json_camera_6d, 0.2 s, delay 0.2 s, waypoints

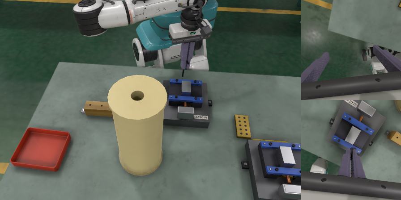R 127 -130 926, 0 65 76, -97 20 -17, 4. L 605 -295 904, 0 65 76, -94 26 -22, 128. Base. Camera 790, 0 -65 -76
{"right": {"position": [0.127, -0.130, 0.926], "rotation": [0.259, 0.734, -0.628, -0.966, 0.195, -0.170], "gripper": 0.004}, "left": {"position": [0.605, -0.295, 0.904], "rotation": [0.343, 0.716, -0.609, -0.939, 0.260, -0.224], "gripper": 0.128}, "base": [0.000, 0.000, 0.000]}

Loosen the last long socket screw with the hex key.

{"right": {"position": [0.109, -0.126, 0.931], "rotation": [-0.025, 0.763, -0.646, -1.000, -0.022, 0.013], "gripper": 0.000}, "left": {"position": [0.605, -0.295, 0.904], "rotation": [0.343, 0.716, -0.609, -0.939, 0.260, -0.223], "gripper": 0.128}, "base": [0.000, 0.000, 0.000]}
